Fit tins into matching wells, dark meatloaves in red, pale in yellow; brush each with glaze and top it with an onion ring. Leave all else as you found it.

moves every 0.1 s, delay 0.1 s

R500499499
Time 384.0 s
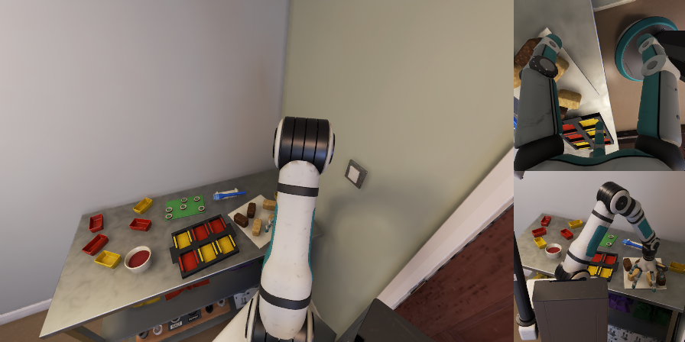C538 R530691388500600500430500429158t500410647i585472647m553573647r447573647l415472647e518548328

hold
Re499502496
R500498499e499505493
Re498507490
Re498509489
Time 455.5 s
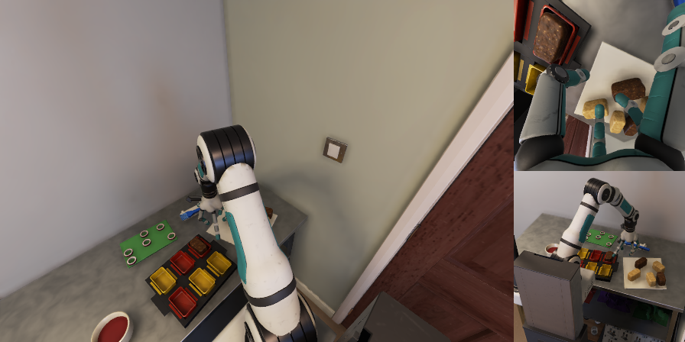C538 R454685400502600496588500548058t500463647i613463629m521530647r479530647l390464632e484555333

R526500530503518502500
R520503523503515501500
R516509518
R512511513501502500500
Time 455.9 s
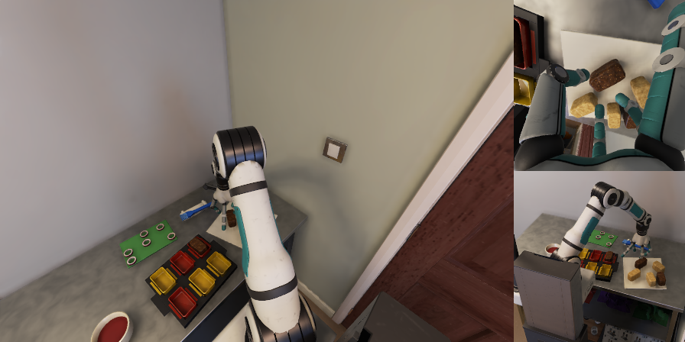C538 R463687411500600499596500529058t500463647i613463629m521530647r479530647l388464630e488559338

R506508506
hold
R500500499
hold
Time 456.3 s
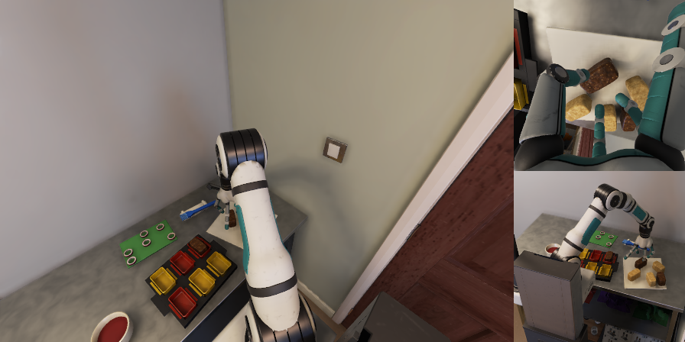C539 R465690413500600500596500529058t500463647i613463629m521530647r479530647l388464630e489560340

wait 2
R501503499
R501512498501501500500
R502520498
R501523498500501500500
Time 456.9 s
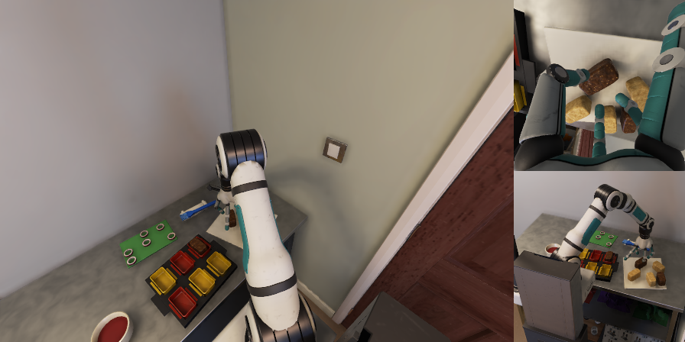C539 R465694413500600500596500528058t500463647i613463629m521530647r479530647l388464630e488562342

R501520499t500504500m498497500r502496500l499500499
R501511499t500508500m496494500r504494500
R501503499t500507500m494492500
R500500499t500507499m497495499r504495499
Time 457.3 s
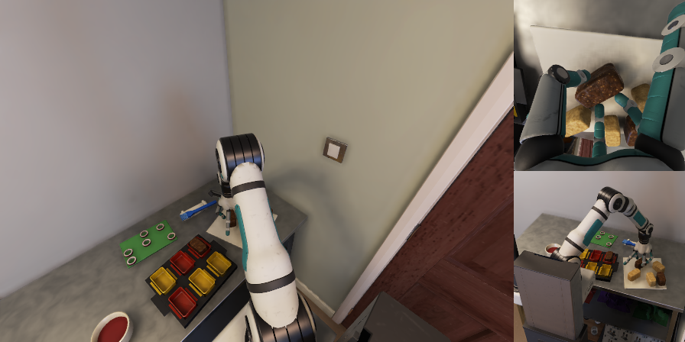C539 R465701413500600500596500527050t500468647i613463629m519527647r481527647l389464631e487566344

Rt500502499r504495499
Rt500505498i499501501m498497498r502497498
Rt500507497i496502504m497495498r503495498l501500501
R501494499i494502505m497496498l504501504
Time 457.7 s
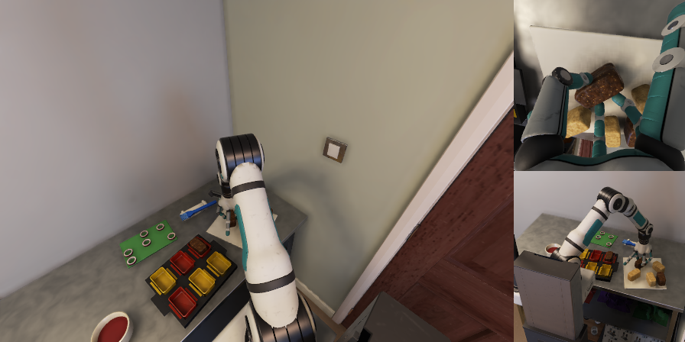C539 R465701413500600500596500527044t500470647i611464630m517524646r483524647l390464632e487566344

R501483499i494502505l506502505
R498472496i494502505l506502505
R492464489i494502505l505502504
R486466482500497500500i494502505l504501503
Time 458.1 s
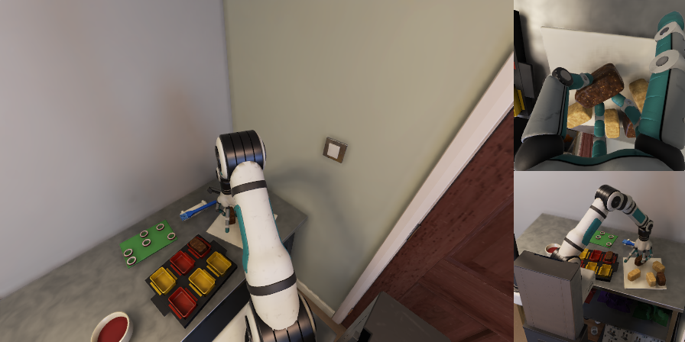C539 R463691411500600500596500527043t500470647i605466636m517524646r483524647l396466637e488559339

R480478474500491500500
R475491467500487500500i499500500
R470497462500486500500
R467498458500486500500
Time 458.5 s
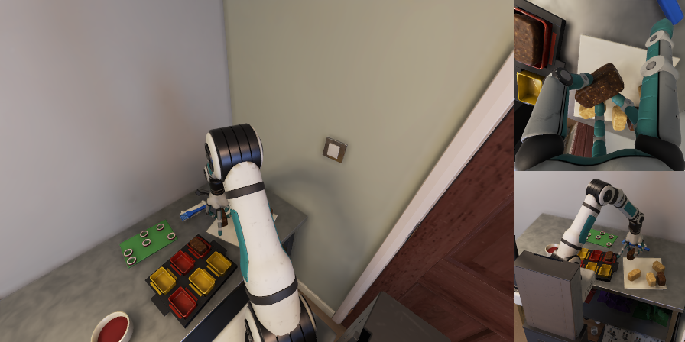C539 R453685397500600501590500543043t500470647i599468640m517524646r483524647l398467639e484553330

R467499457500486500500
R467499457499486500500
R467499457499487500500
R467499457500487501500
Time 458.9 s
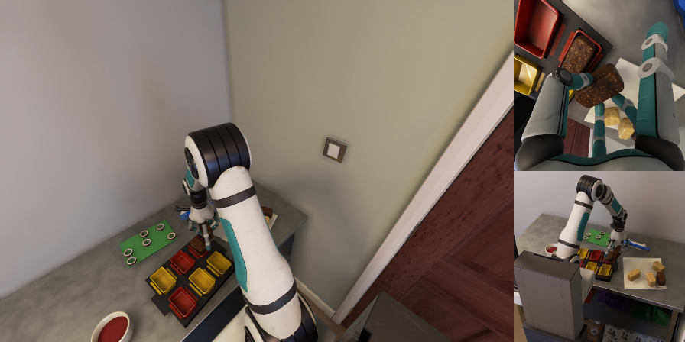C538 R438685379501600501579499561043t500470647i597468642m517524646r483524647l398467639e479549321

R467499457500486501500
R469498460499486500500
R474499466499487500500
R480503473499489501500
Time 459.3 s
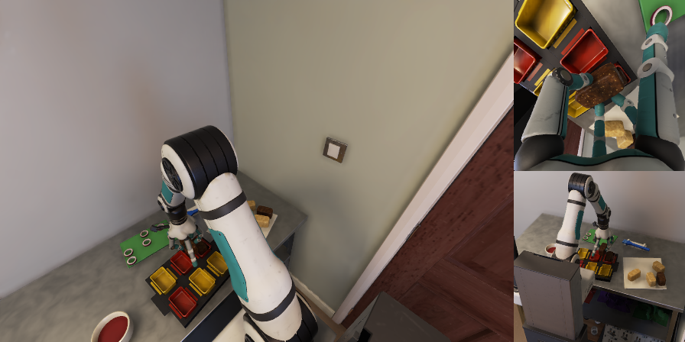C538 R424685362501600501565499576043t500470647i597468642m517524646r483524647l398467639e473547313

R485509480500494501500
R491511486
R497507493
R500502499
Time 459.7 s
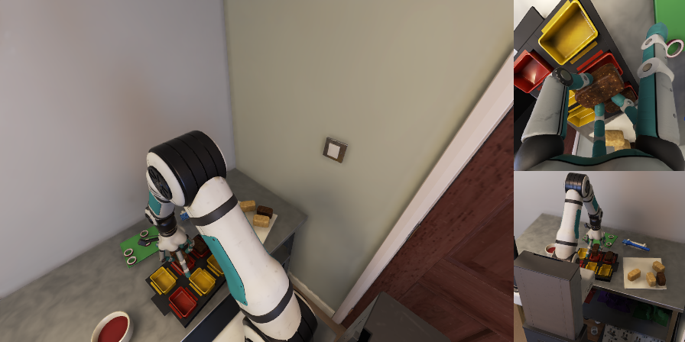C538 R419689355500600501561499580043t500470647i597468642m517524646r483524647l398467639e470549312

hold
hold
hold
R502501500
R502506501
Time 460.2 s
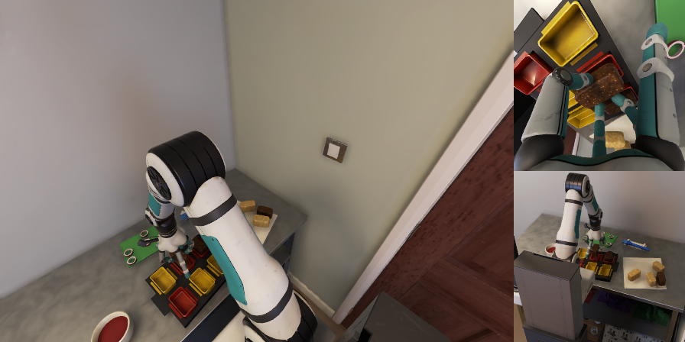C538 R419690355500600501561499579043t500470647i597468642m517524646r483524647l398467639e469549312

R503512501499501500500
R502517501
R501519500
R501515500
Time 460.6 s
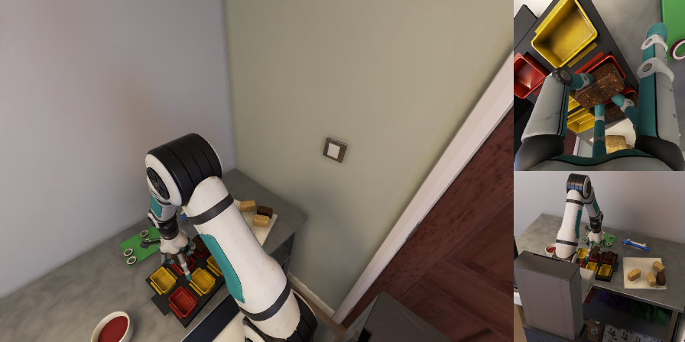C538 R420696356500600500562500579043t500470647i597468642m517524646r483524647l398467639e466553316

R501510500
hold
hold
hold
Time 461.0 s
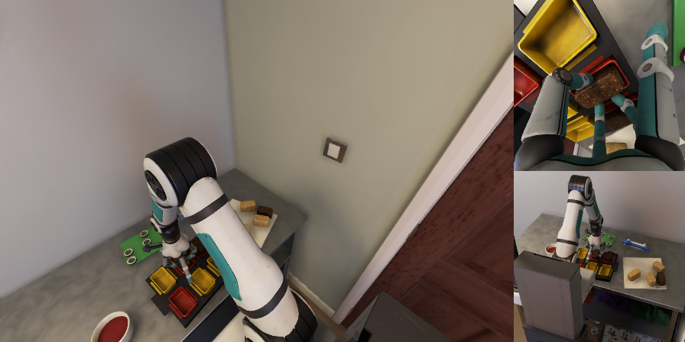C538 R420700356500600500561500579043t500470647i597468642m517524646r483524647l398467639e464554317

hold
R502500500t500504499i503499498m499498499r501498499
Rt500501500i501500500m500499500r500499500
R501500500t500499500m500501500r500501500
Rm501501500r499501500
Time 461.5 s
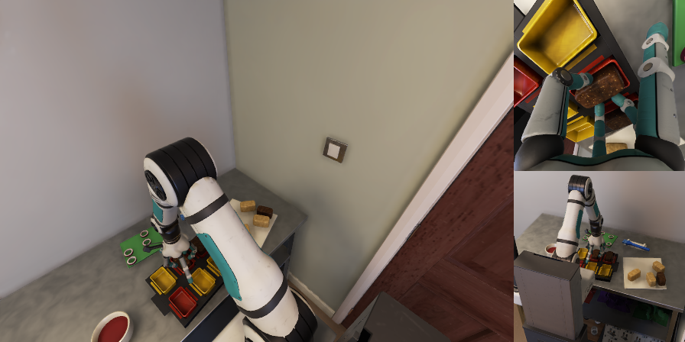C538 R420700356500600500561500579044t500470647i598468641m517525646r483525647l398467639e464554317

R501497500t500499500
R501494500i499500501m501501500r499501500
R502488500t500496500i500499500m503503500r497503500l499500499
R503477500t500494499i507498495m503504500r496504500l495498496
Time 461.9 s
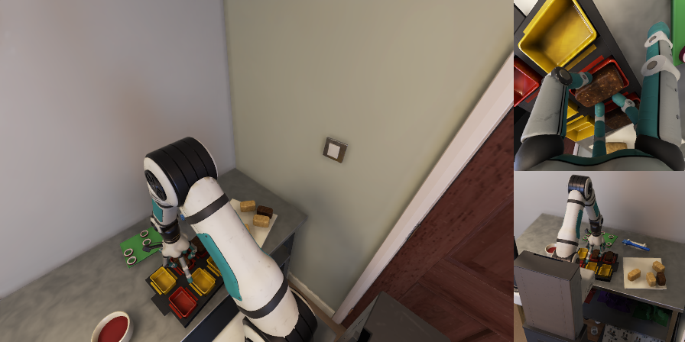C538 R420699356500600500561500579047t500468647i598468641m518526646r482526647l398467639e466553316

R507470503i506498495m503504500l492498494
R516471508500502500500t500498500i511497492l491497493
R525477513500505500500i507498495l494498494
R533486517500510500500i507498494l496499496
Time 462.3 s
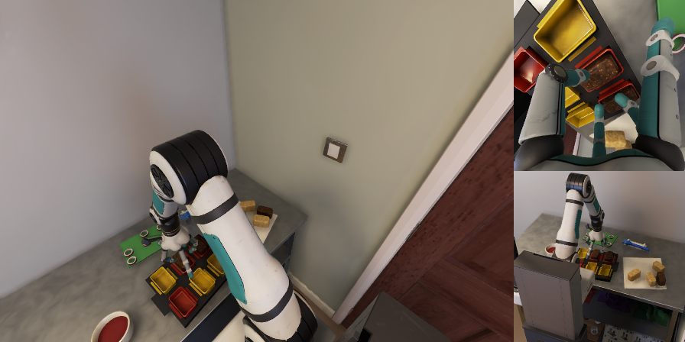C538 R424687358500600500563500578058t500463647i603466638m521530647r478529647l391465633e474547313

R539495520500514500500l497499497
R544498523500515500500i506498494
R547499524500514500500
R548499525500514499500
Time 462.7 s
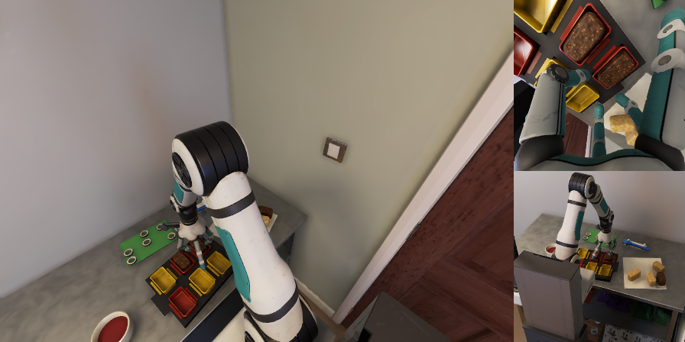C538 R441685367499600500577501563058t500463647i610464632m521530647r478530647l388464629e483544315

R548500524500514499500
R547500525500513500500
R547499525500513500500
R547499524500514499500
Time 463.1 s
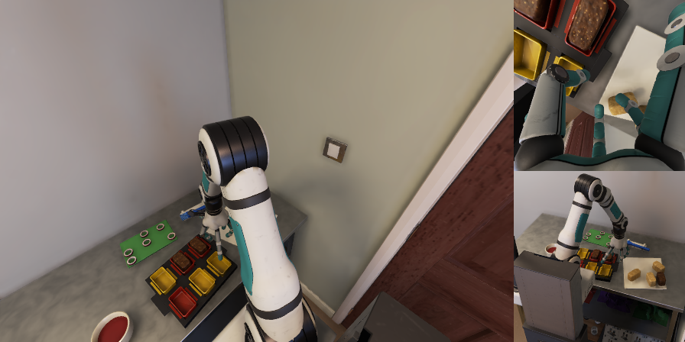C538 R462685378499600499589501546058t500463647i613463629m521530647r478530647l387463629e491544320

R544500522500514499500
R536501518501513499500
R528503514501511499500
R522508511
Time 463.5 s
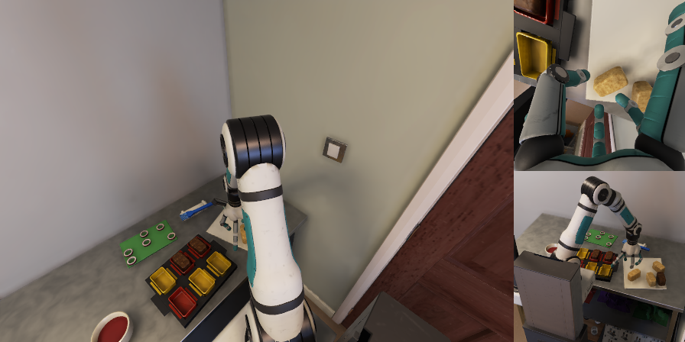C538 R479686387499600500596501527058t500463647i613463629m521530647r478530647l387463629e497546324

R516511507
R508508503
R502503500
hold
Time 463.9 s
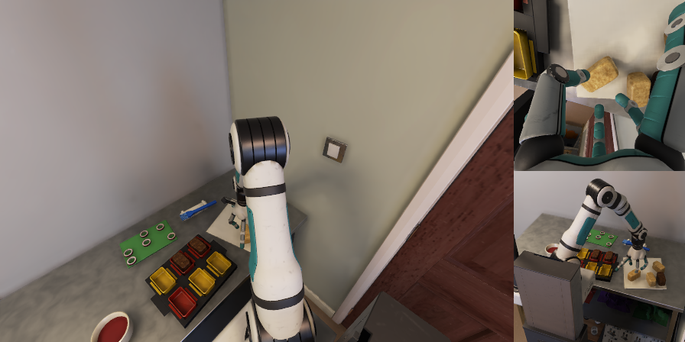C539 R484690390500600500597500524058t500463647i613463629m521530647r478530647l387463629e498548328

hold
R500503499500501500500
R500513500
R500521500501501500500
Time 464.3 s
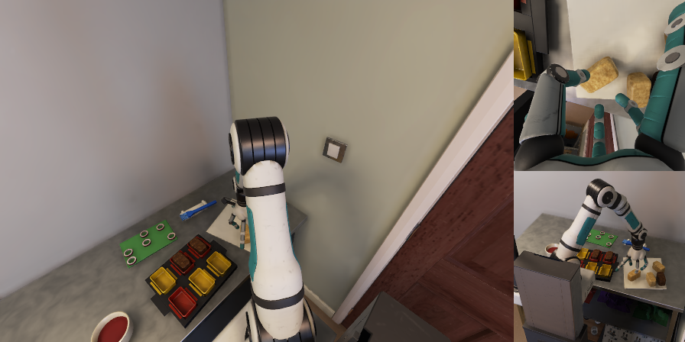C538 R484691390500600500597500524058t500463647i613463629m521530647r478530647l387463629e497549330

R500523500
R500519499t500504500m499498500r502497500
R500511499t500507500m497495500r504494500
R501504498t500506500m495492500r506492500
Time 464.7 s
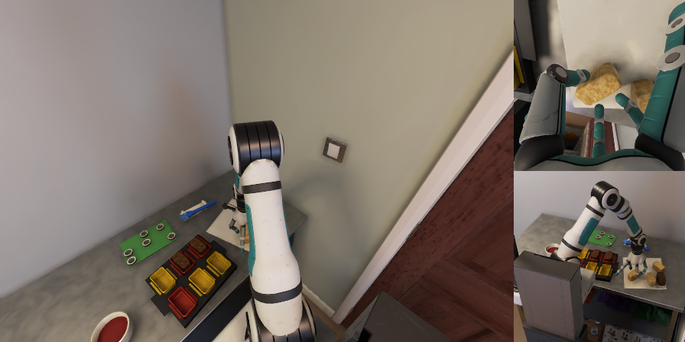C539 R484700390500600500597500523055t500465647i613463629m521529647r479529647l387463629e496553335

R501500499t500506500m496494500r504495500
Rt500501500m497496500r501500500
Rt500503499m499499500r502498499
Rt500506497i499500502m498497498r504495497l502501502
R500495499t500507497i496501504m497496498r504493497l506502505
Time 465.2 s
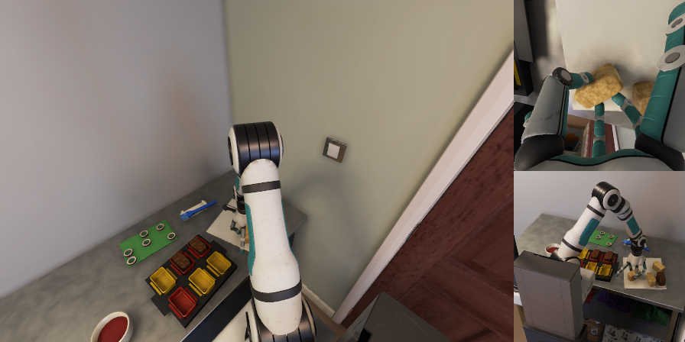C538 R484701390500600500597500523045t500469647i613463629m517524647r482525647l387463629e496553335

R500485499t500507497i494502505m497495497
R499473497i494502505m497495498l506502505
R494465491i494502505l506502505
R490467485500497500500i494502505r503495498l506502505
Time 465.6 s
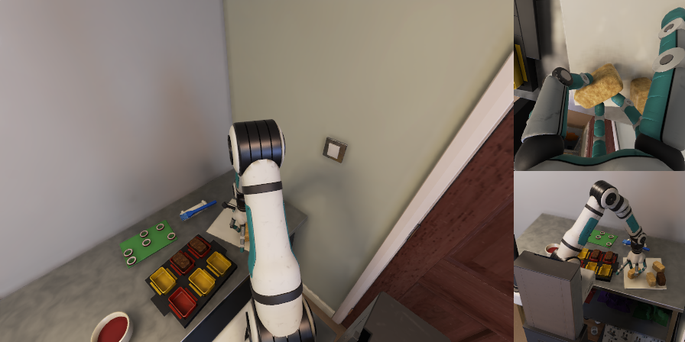C539 R483693389500600501597500523043t500470647i607465634m517524646r483524647l394466634e497548327

R488478482499491500500i494502504l506502504
R485489480499485500500i494502504l506502504
R481496474500482500500i494502504l506502504
R478499469500482500500i494502504l506502504
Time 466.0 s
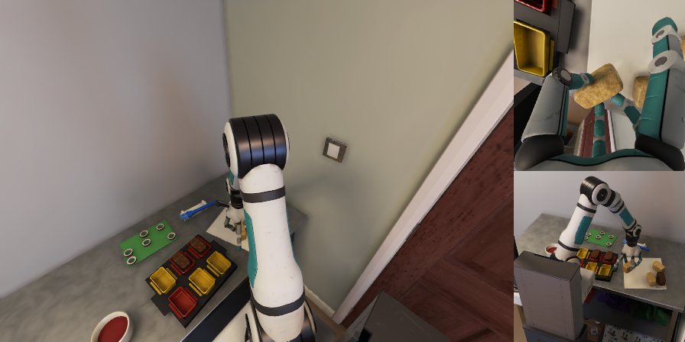C538 R477685382500600500592500538043t500470647i600467639m517524646r483524647l401468640e495543319

R476499467500482501500i494502503m498496498
R476498466500482501500
R476499466500482500500
R478499469500482500500
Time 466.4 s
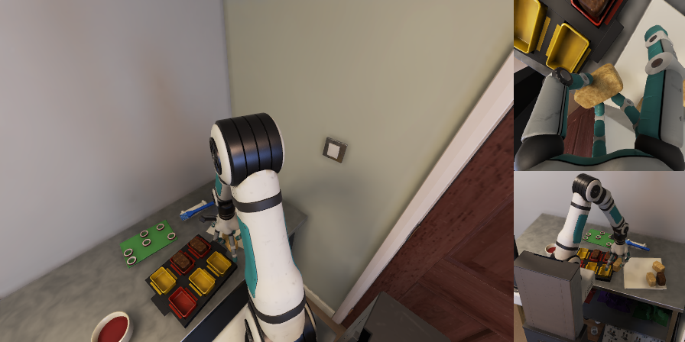C538 R466685367500600501578499562043t500470647i593470643m517523646r483524647l405469643e492540311

R483500475499483501500
R487502481499486501500
R490509485500492500500
R492512488500498500500
